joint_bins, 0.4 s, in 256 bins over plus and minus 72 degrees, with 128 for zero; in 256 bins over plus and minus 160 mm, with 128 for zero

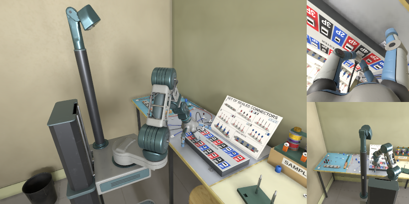R joints 49 -94 23 126 21 12 -46, 526 68 71, 45 -4 -89, 11 99 2, 17, tips 0 -18 157, 104 0 153, 0 18 157, -104 0 152. Torso joints 592. Base. Camera -29 -686 731, 31 86 -40, 93 -36 -5

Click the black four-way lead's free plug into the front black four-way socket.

129 130 130 128 125 125 125 0 128 141 120 124 128 130 128 109 114 132 128 130 128 128 128 128
